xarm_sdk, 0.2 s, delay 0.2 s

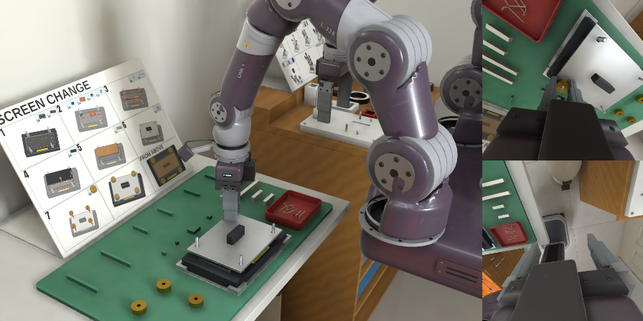R 345 -188 176, 0 0 -100, 0 -100 0, 94. L 405 145 61, 0 0 -100, -42 91 0, 24. Base. Camera -127 947 682, 47 -75 -47, -84 -54 1
right.set_servo_cartesian([345.4, -187.8, 176.4, 180.0, 0.1, 0.0])
right.set_gripper_position(850)
left.set_servo_cartesian([404.9, 145.4, 60.6, 179.9, -0.1, -155.1])
left.set_gripper_position(218)
base.move(0.0, 0.0, 0.0)

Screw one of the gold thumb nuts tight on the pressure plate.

right.set_servo_cartesian([345.5, -187.4, 176.4, 179.9, 0.1, 0.0])
left.set_servo_cartesian([405.4, 146.2, 60.8, 179.9, -0.2, -171.6])
left.set_gripper_position(354)
